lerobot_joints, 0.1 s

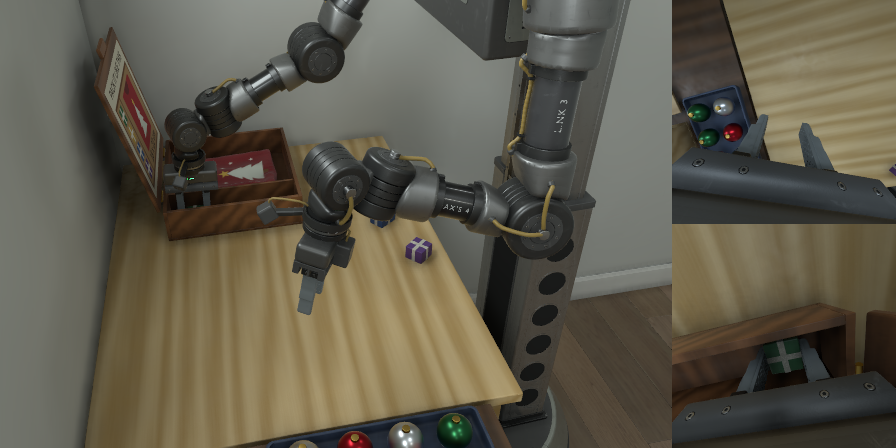R joints 31 0 -6 42 -8 -70 -75, 588 -229 793, 5 -1 -100, 100 -4 5, 42. L joints -1 8 -8 117 23 -104 -42, 423 279 952, 21 0 -98, -49 -87 -10, 44. Torso joints 944. Base. Camera 545 1004 1610, -18 -79 -58, -97 24 -2
{"right_j1.pos": 31.2, "right_j2.pos": 0.2, "right_j3.pos": -6.3, "right_j4.pos": 41.8, "right_j5.pos": -7.8, "right_j6.pos": -69.7, "right_j7.pos": -74.9, "right_grip.pos": 38, "left_j1.pos": -1.3, "left_j2.pos": 7.6, "left_j3.pos": -8.4, "left_j4.pos": 117.4, "left_j5.pos": 22.6, "left_j6.pos": -104.1, "left_j7.pos": -41.9, "left_grip.pos": 40, "t1.pos": 944.1, "forward.pos": 0.0, "left.pos": 0.0, "turn_left.pos": 0.0}

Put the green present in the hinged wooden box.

{"right_j1.pos": 31.4, "right_j2.pos": 0.1, "right_j3.pos": -6.4, "right_j4.pos": 41.0, "right_j5.pos": -7.7, "right_j6.pos": -69.0, "right_j7.pos": -75.0, "right_grip.pos": 35, "left_j1.pos": -1.3, "left_j2.pos": 7.6, "left_j3.pos": -8.4, "left_j4.pos": 117.3, "left_j5.pos": 22.6, "left_j6.pos": -104.1, "left_j7.pos": -41.9, "left_grip.pos": 40, "t1.pos": 944.1, "forward.pos": 0.0, "left.pos": 0.0, "turn_left.pos": 0.0}
